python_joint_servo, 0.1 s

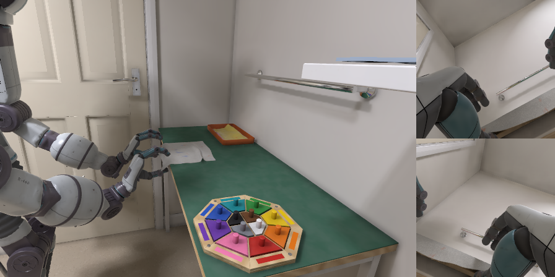R joints 16 22 -62 69 -127 -80 148, 527 -49 744, 98 18 -4, 4 0 100, 53, tips 21 22 153, 30 95 155, 6 96 154. L joints 0 7 -12 69 5 65 2, 545 145 744, 98 -19 -4, -4 1 -100, 54, tips 21 -21 153, 30 -95 154, 6 -95 154. Torso joints 559. Base. Camera 355 -900 1128, 37 87 -31, 92 -38 3
right.servo_j([0.280, 0.393, -1.080, 1.212, -2.211, -1.391, 2.583])
right.gripper.move(0.053)
right.move_thumb(0.021, 0.022, 0.153)
right.move_index(0.030, 0.095, 0.155)
right.move_middle(0.006, 0.096, 0.154)
left.servo_j([-0.001, 0.128, -0.202, 1.212, 0.081, 1.142, 0.029])
left.gripper.move(0.054)
left.move_thumb(0.021, -0.021, 0.153)
left.move_index(0.030, -0.095, 0.154)
left.move_middle(0.006, -0.095, 0.154)
torso.move(0.559)
base.move(0.000, 0.000, 0.000)

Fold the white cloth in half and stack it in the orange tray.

right.servo_j([0.279, 0.389, -1.081, 1.207, -2.207, -1.391, 2.587])
right.gripper.move(0.046)
right.move_thumb(0.021, 0.025, 0.153)
right.move_index(0.030, 0.090, 0.154)
right.move_middle(0.006, 0.090, 0.154)
left.servo_j([0.001, 0.128, -0.203, 1.201, 0.080, 1.149, 0.030])
left.gripper.move(0.046)
left.move_thumb(0.021, -0.024, 0.153)
left.move_index(0.030, -0.090, 0.154)
left.move_middle(0.006, -0.090, 0.154)
